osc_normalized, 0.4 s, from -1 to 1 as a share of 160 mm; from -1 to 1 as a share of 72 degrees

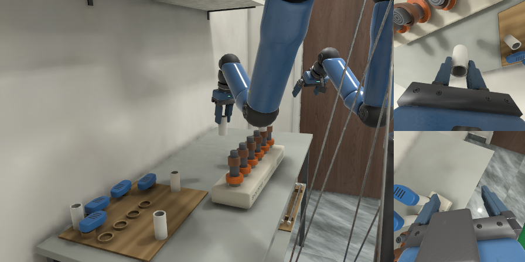R 489 -398 314, 65 -29 -71, -40 -91 0, 94. L 560 24 251, 22 -1 -98, 7 100 1, 35. Base. Camera -384 793 542, 80 -54 -27, -57 -82 -5

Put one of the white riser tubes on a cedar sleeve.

[0.000, 0.000, 0.000, 0.000, 0.000, 0.000, -1.00, -0.226, -0.506, 0.146, 0.000, 0.010, -0.024, 0.44, 0.000, 0.000, 0.000]
